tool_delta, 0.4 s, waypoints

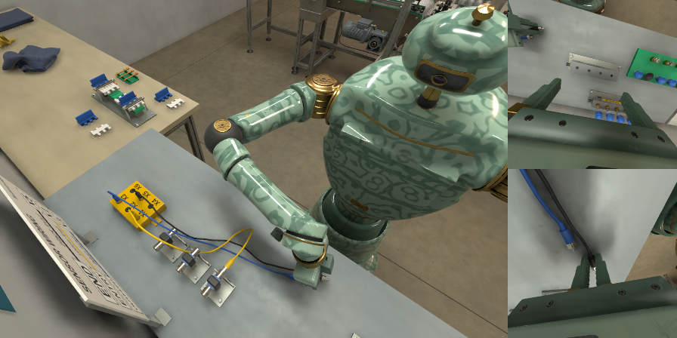R 146 648 164, 27 96 -10, 40 -2 91, 12. L 279 418 -36, 0 100 0, 79 0 -61, 110. Base. Camera 1531, -1 79 61, 100 2 0

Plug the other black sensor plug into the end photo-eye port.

R559512419512500542488 L500500500500500500500 B500500500
